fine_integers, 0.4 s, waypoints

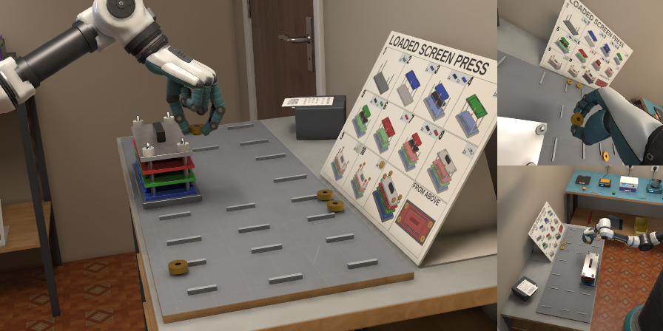R 605 -403 1023, 0 0 -100, 77 -64 0, 19, tips 15 29 124, 24 63 125, 6 63 125, -10 42 56, -22 42 51. Base. Camera 69 -1405 1327, 50 80 -32, 83 -55 -7
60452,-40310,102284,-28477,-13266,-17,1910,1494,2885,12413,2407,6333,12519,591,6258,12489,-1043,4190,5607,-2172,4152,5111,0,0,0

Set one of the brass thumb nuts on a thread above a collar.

60396,-40033,102484,-28489,-13277,-17,433,1669,4560,11904,2289,5549,12314,557,5510,12199,-1067,4218,5579,-2127,4149,5103,0,0,0
